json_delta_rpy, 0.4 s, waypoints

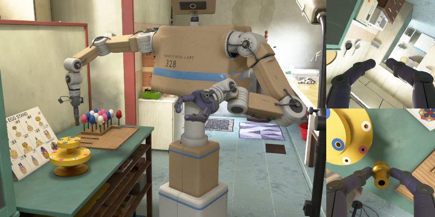R 249 -595 218, 0 0 -100, -49 -87 0, 25, tips 0 -20 146, 0 21 146. L 518 328 466, 99 4 -14, -10 85 -52, 16, tips 0 16 146, 0 -16 147. Base. Camera 1241 879 691, -74 -64 -23, -66 76 -1

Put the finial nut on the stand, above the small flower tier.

{"right": {"position": {"x": -0.6, "y": 1.2, "z": 1.2}, "rotation": {"roll": -0.1, "pitch": -0.1, "yaw": 0.0}, "grip": 0.08, "thumb": {"thumb_x": 0.0, "thumb_y": 9.8, "thumb_z": -3.2}, "index": {"index_x": 0.0, "index_y": -14.9, "index_z": -4.6}}, "left": {"position": {"x": -0.3, "y": 1.6, "z": 0.0}, "rotation": {"roll": 0.0, "pitch": -0.1, "yaw": 0.1}, "thumb": {"thumb_x": 0.0, "thumb_y": 0.1, "thumb_z": 0.0}, "index": {"index_x": 0.0, "index_y": -0.1, "index_z": 0.0}}, "base": {"forward": 19.3, "left": 50.7, "turn_left": 7.6}}
